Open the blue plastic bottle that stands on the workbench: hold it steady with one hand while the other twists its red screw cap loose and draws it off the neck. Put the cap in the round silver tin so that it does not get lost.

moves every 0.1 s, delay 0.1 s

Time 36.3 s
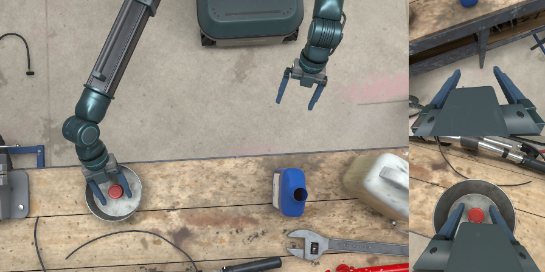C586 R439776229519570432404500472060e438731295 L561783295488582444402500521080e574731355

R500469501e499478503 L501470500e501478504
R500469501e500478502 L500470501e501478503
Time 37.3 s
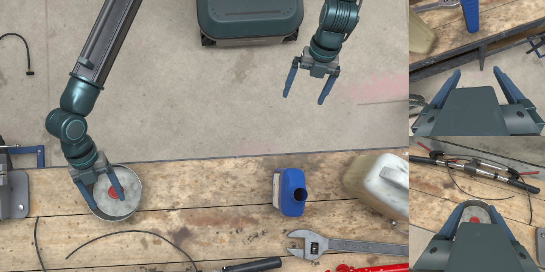C586 R439750229520569430404500472060e437706296 L561757295487581442402500521080e574706355

R501487501e501487498 L501487501e500487497
hold
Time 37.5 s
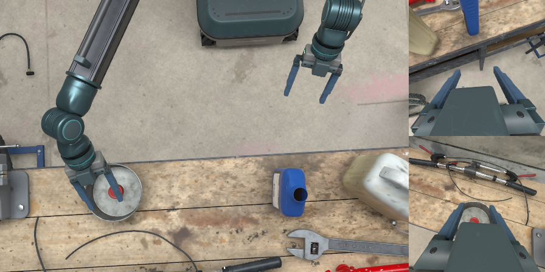C586 R439746229520570431404500472060e438701295 L561753295488582444402500521080e574701355

hold
hold
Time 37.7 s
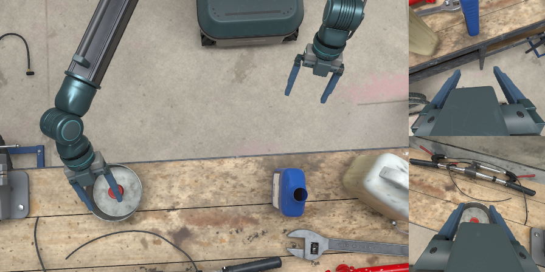C586 R439745229519571432404500472060e438700295 L561752295488582444402500521080e574700354

R501497502
hold
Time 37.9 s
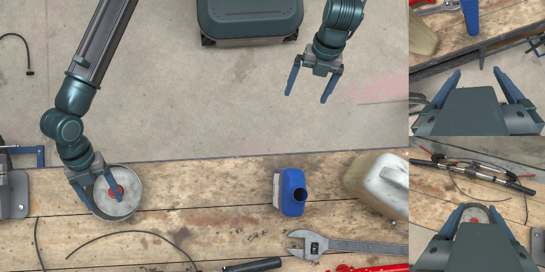C586 R438745229519571432404500472060e438700295 L561752295488582444402500521080e574700354

hold
hold
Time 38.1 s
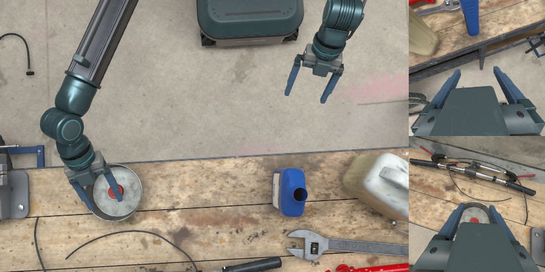C586 R439745230519570432404500472060e438700295 L561752295488582444402500521080e574700354

hold
hold
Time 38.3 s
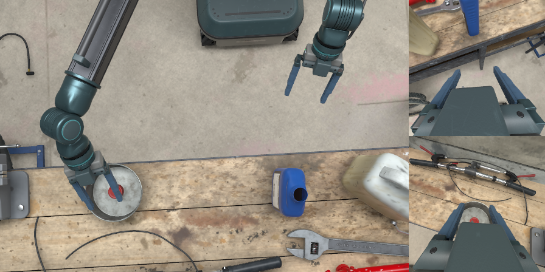C586 R439745230519570432404500472060e438700295 L561752295488582444402500521080e574700354

hold
hold
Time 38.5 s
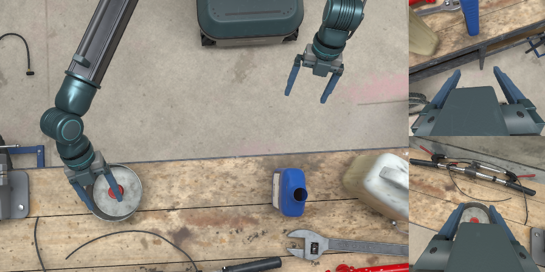C586 R439745230519570432404500472060e438700295 L561752295488582444402500521080e574700354

hold
hold
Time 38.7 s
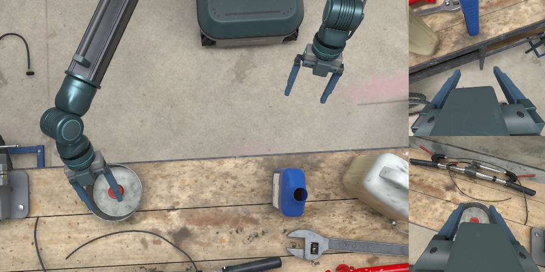C586 R439745230519570432404500472060e438700295 L561752295488582444402500521080e574700354

done
